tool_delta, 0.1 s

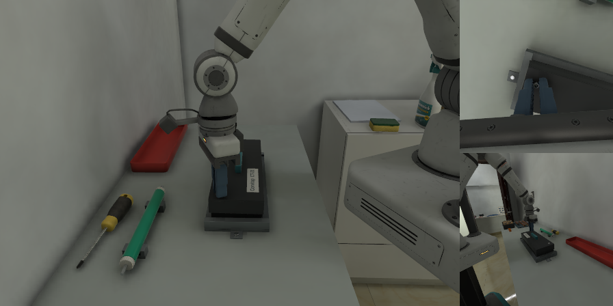R -28 340 560, 0 100 -1, -32 1 95, 8. Base. Camera 422, -1 43 90, 100 2 0

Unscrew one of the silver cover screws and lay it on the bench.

R500500499500500455492
